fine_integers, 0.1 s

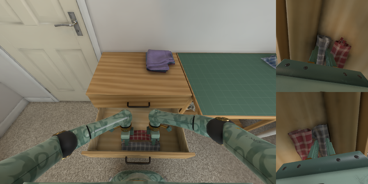R 344 -97 557, -41 1 -91, -91 1 41, 24. L 340 72 558, -41 0 -91, 91 -1 -41, 24. Base. Head 0 52. Camera 177 0 1282, 62 0 -78, 0 -100 0
34368,-9725,55714,19824,-19966,-4332,2372,33993,7228,55753,-19969,-19815,4321,2431,0,0,0,17,9006

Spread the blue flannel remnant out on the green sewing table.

35130,-9698,58113,20173,-20342,-3629,2372,34660,7207,58159,-20371,-20209,3694,2431,0,22,1,17,9019
